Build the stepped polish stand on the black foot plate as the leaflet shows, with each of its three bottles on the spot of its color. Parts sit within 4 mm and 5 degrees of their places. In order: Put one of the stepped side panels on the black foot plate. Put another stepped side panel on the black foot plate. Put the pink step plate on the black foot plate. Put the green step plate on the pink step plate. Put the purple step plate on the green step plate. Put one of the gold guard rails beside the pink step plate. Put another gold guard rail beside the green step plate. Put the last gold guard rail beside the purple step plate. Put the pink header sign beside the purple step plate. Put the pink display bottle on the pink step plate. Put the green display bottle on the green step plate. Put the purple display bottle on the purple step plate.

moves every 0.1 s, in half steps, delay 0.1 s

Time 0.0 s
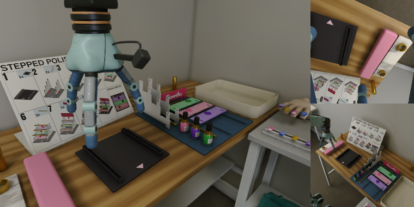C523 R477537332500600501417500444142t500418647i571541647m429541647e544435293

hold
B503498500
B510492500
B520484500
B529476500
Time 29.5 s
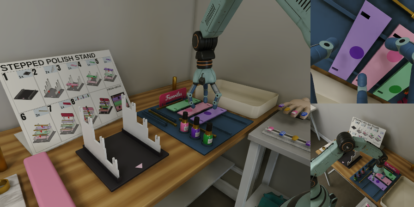C523 R554577437509599491434512574079t500452647i541524646m459524647e560460376

R515540508500500500500
R504530502
R502516500
R500504498
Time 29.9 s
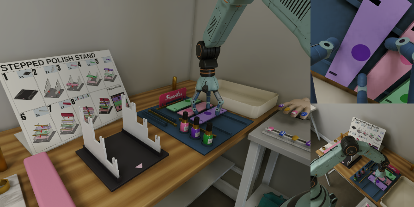C523 R557585439509599491434513574079t500452647i541524646m459524647e562466381

hold
hold
R506500495
R511500489
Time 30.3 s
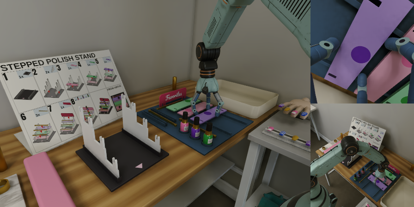C523 R557586439509599491434512574079t500452647i541524646m459524647e561466381

R513498487
R513498487
hold
hold
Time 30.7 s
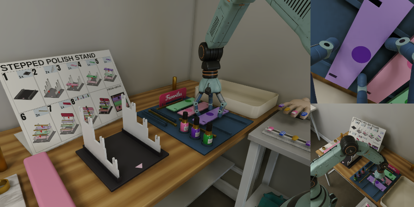C523 R560585437508599491434512574080t500452647i541524646m459524647e563464379

R500500500
hold
R500498500t500495500i505503500m496503500
R498484502
R491470507
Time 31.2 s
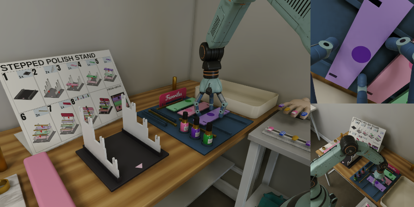C523 R560585436509599491434513574084t500450647i543525647m457525647e563464379

R466464516504500504500m498501500
R438466525507500507500
R425472530509500509500
R423480533509500509500
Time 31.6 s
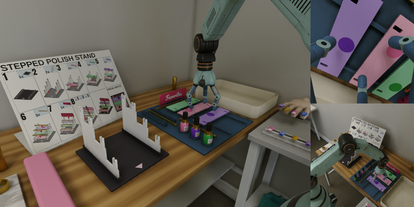C523 R551577440505600494433508574089t500447647i546526646m455526647e561461377

R438486525509500507500
R460492517507500505500
R479496508
hold
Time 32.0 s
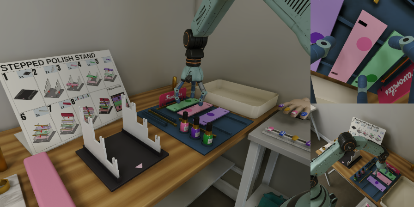C523 R539575445501600500433501574090t500447647i546527646m455526647e557462376

hold
R500500500
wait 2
R518516516
R534532531
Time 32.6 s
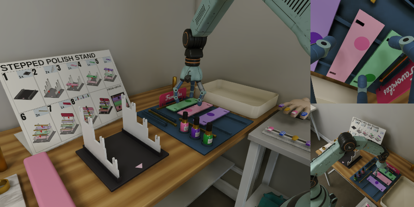C523 R539575446501600500433500575090t500447647i546527646m455526647e556463377

R536542532
R529544525
R516538514
R505530506
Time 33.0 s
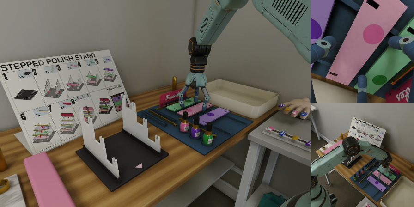C523 R546584452500600500433501575090t500447647i546527646m454526647e559470382

R500516500
R500506498
hold
hold
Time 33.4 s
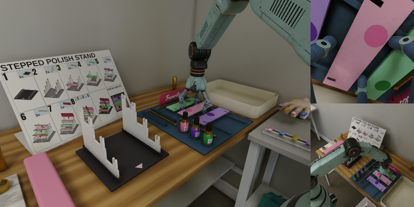C523 R546587452501600500433500574090t500447647i546527646m454526647e559473384

Rt500505500i496497500m504498500
hold
Rt500505500i495497500m504498500
Rt500505500i495498500m504498500
Rt500505500i495498500m504497500
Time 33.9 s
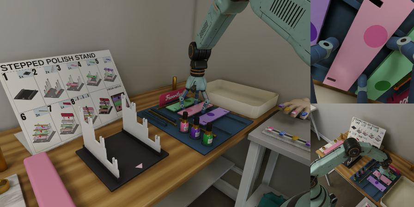C523 R546587452501600500433500574081t500452647i543524646m458525647e559473384

Rt500505500i496498500m504497500
Rt500500499i496497500m504497500
Rt500499500i500499500m504497500
Ri501500500m504497500
Rt500501500i499499500m501499499
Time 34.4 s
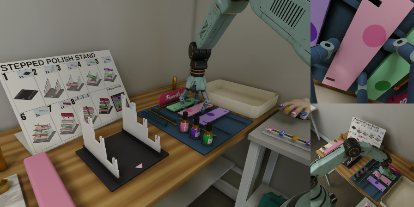C523 R546587452501600500433500574074t500454646i538522647m462522647e559473384

Rt500506499i494496499m504497499
Rt500508499i491495499m506496499
Rm506496499
Rt500508499i495496499m506495499
Ri497495499
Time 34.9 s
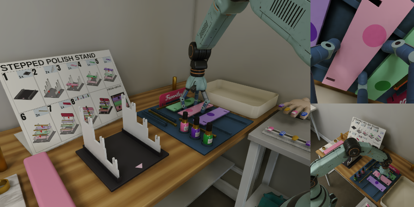C523 R546587452501600500433500574068t500455646i534521646m465521647e559473384

Rt500507499m504495499
Ri495496499m505496499
R500498500
R500486500
R498472498
R493456489
R483444476
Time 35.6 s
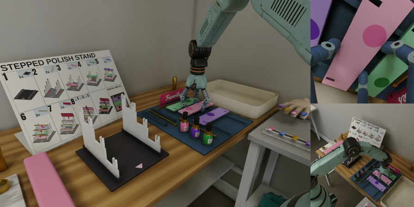C523 R546585452501600500433500574067t500455646i533521646m466521646e559471383

R468444451500498500500
R456446430i497495499m504495499
R449452419
R447456417498498500500
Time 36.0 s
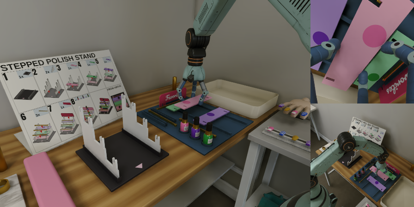C523 R540572442500600501433500574067t500455646i533521646m467521646e557459374

R445460418
R444462416498498500500
R444464416
R447466417
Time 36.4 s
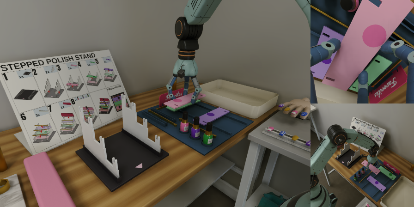C523 R528564424500600500432500573067t500455646i533521646m467521646e554448361

R444466416498498500500
R444466414
R444470414498498500500
R444474414i497494499m503495499
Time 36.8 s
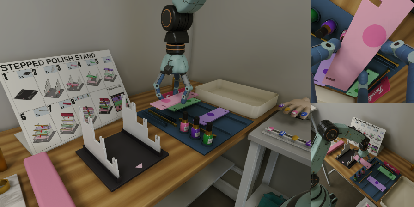C523 R516556406500600501431500572067t500455646i533521646m467521646e552440348

R442478414
R442482414500498502500
R444490412
R444502410498498500500
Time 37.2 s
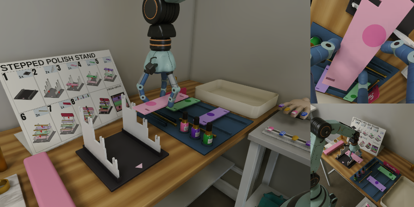C523 R505552389500600501430500572067t500455646i533521646m467521646e552435339

R444520416498498500500
R449540423498498500500i497495499m502494499
R459560440
R473574459
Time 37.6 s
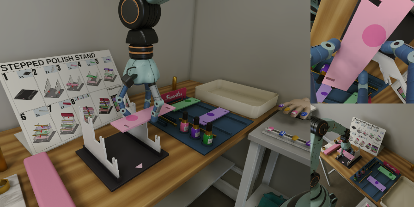C523 R491555369500600501429500571067t500454646i533521646m467521646e547435334

R488566479
R495544492
R500524498
hold
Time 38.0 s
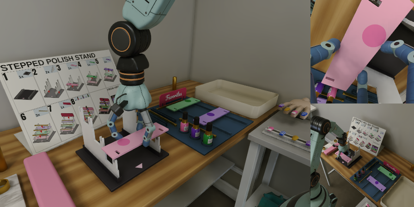C523 R487568363500600500429500571067t500454646i533521646m466520646e538441337

hold
R500500500
hold
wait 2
R492502503498500498500
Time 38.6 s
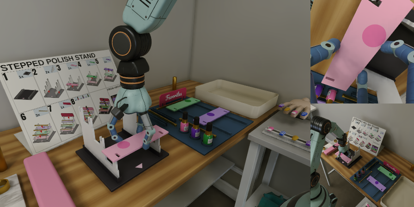C523 R487570363500600500429500571067t500454646i533521646m466520646e538441337

R485504508498500496500
R487506507
R492508505
R498510502
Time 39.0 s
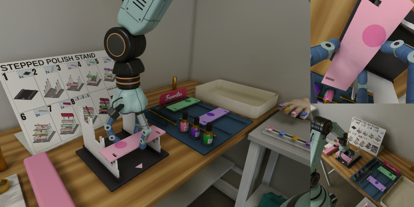C523 R485571364501600499429502571067t500454646i533521646m466520646e535443339

R500512502
R500514500
R500514500
R500520500
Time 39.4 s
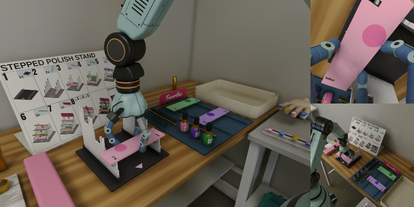C523 R485574364501600499429502571067t500454646i533521646m466520646e534444340

R500528500
R500528500
R500522500i498494499m501495499
R502512498
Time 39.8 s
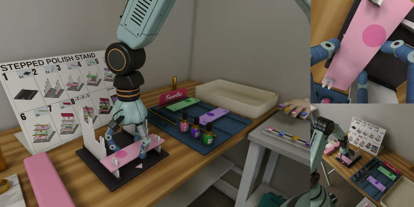C523 R485579364501600499429502571067t500454646i533521646m466520646e531447341

hold
R500500500
Ri496496499m505496499
Rt500506499i497497499m504497499
Rt500502500i499499500m501499500
Rt500499500i501500500m498500500
Rt500497500i503501500m496501500
Rt500495500i505502500m495502500
Rt500490500i514507500m487507500
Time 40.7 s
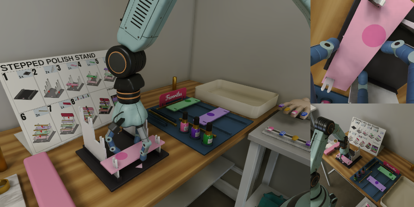C523 R485580364501600499429502571070t500452647i534521646m465521646e530448342

Rt500493500i512506500m489505500
Rt500498500i508504500
Rm497501500
hold
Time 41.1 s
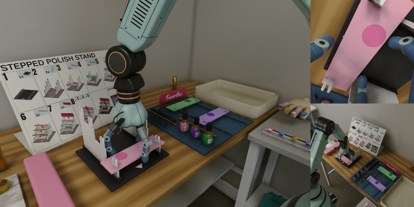C523 R485580364501600499429502571092t500444647i546527646m454527646e530448342

hold
hold
R500468500t500501500i500499500m501500500
R500434502
R505412510
